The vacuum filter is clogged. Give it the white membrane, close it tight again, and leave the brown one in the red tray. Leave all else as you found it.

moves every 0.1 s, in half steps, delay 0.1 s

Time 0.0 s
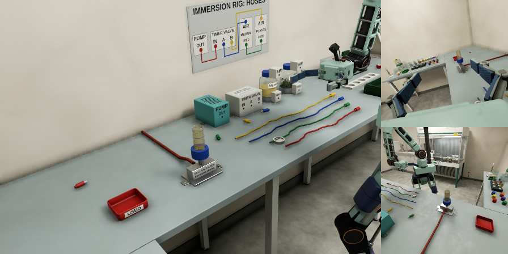C526 R591590504416507446446503584138e656501520

hold
B501501500
B502505500
B505510500
B508516500
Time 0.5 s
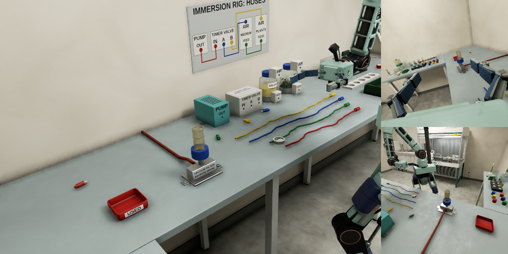C526 R590590503416507446446503584138e655501519

B510521500
B512525500
B513528499
B515531499
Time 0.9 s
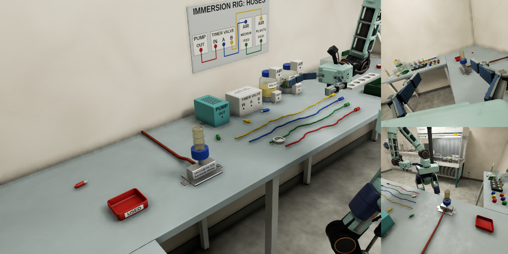C526 R585590494416507446446503584138e651501511

B516534500
B517536500
B517535500
B518536499
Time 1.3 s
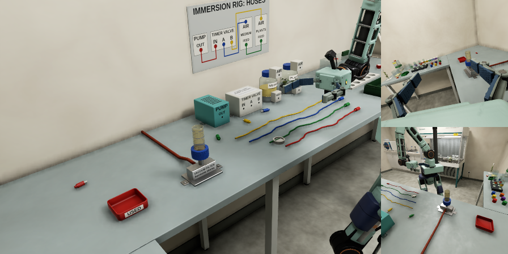C526 R577590479416507446446503584138e643501496

B518536499
B517535500
B515532500
B514530500
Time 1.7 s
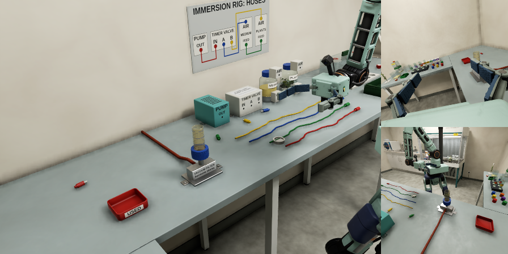C526 R569590464416507446446503584138e635501481

B513527500
B512523500
B509518499
B507514499
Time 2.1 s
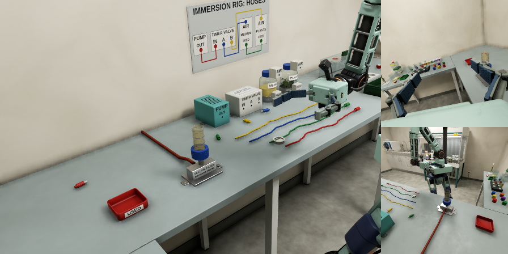C526 R563590453416508446446503584138e629501469

B504510500
hold
hold
hold
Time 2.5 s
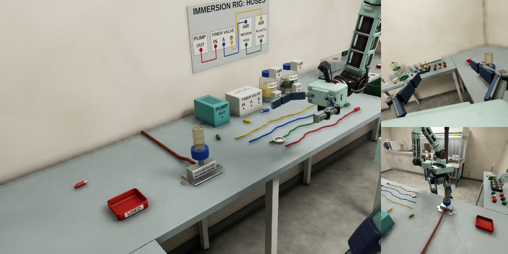C526 R561590450416507446446503584138e626501465

hold
hold
R489500503500500492460
R478502507500502482460
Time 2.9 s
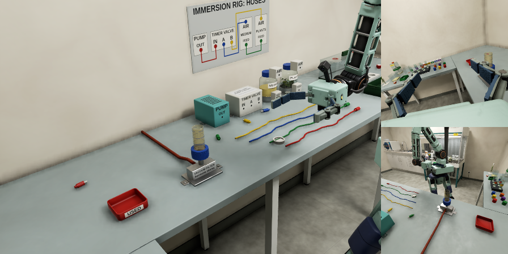C526 R561591450416508446446503584138e627501465

R465504509501502472460
R455504514502504464460
R450504517502506462464
R447506517504506460500
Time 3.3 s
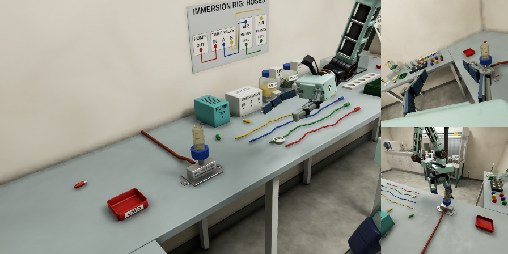C526 R553591453419527448450515585099e623494455

R447504517505508459500
R449504518505510459500
R449504518506512460500
R449504518506512460500
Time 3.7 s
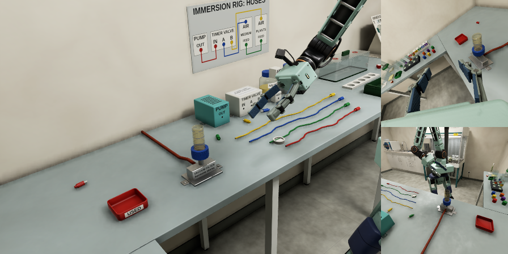C526 R541592457429552453461526588084e619488442

R449504518505514461500
R449504518507516463500
R449502518509516463500
R449502518509516463500
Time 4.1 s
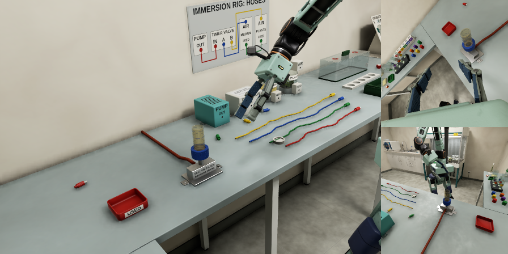C526 R530593461443573463479531593084e615487435

R449504518509518463500
R447504520511520464500
R449502518512520465500
R449502518514520467500
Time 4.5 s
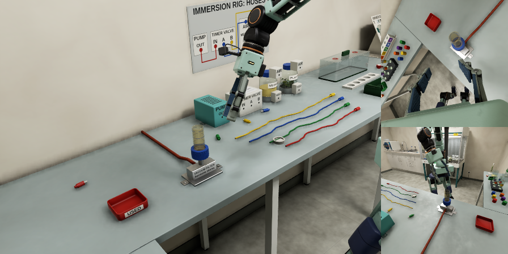C526 R518593465462589475499527596084e606489434

R450504520515522468500
R450504520515522468500
R450504517517522467500
R449510518517520469500
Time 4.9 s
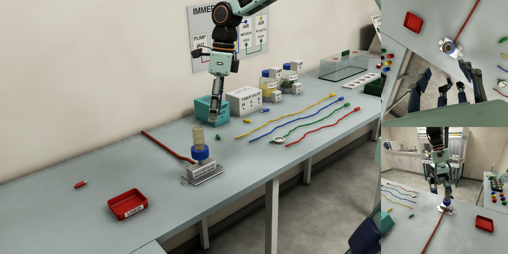C526 R507594469483598489520514597084e591495434

R450536517514520475500
R453566517510522482500
R462588512505522491500e430560491
R476596508503520500500e444550476
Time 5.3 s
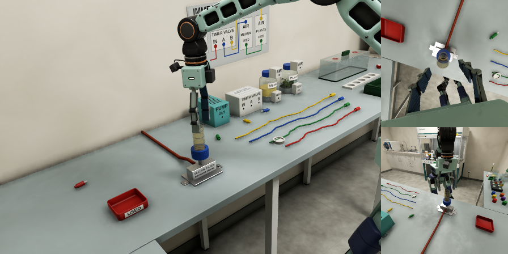C526 R496604473501600499536501593084e572508434

R489590503501520501500e454542467
R497576500500520503500e463534467
R500552500500516503500e474524472
R501534501501512501500e482518478
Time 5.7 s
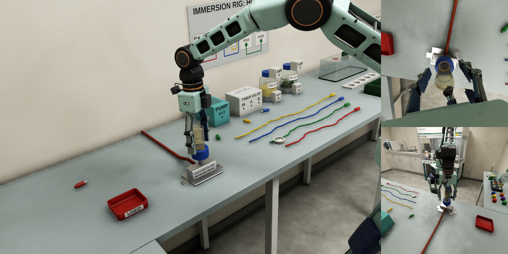C526 R494622474500600500549500587084e561518428

R500516500e489510488
R500504500
hold
hold
hold
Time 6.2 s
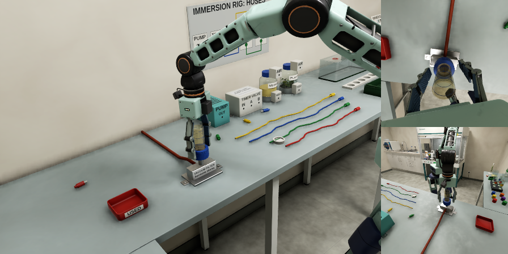C526 R494625474500600500553500585084e559521425

R501506499500500500490
R501512499e493506493
R501514499e491510489
R500510497e492508490
Re497504494
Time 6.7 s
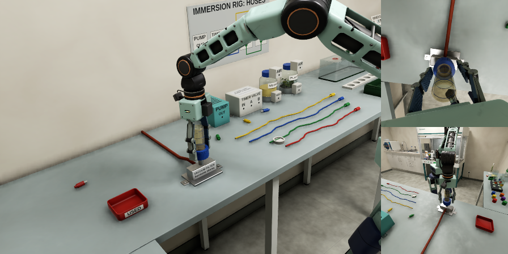C526 R494627473500600500553500585075e558522424

hold
hold
R501500501500500500473
hold
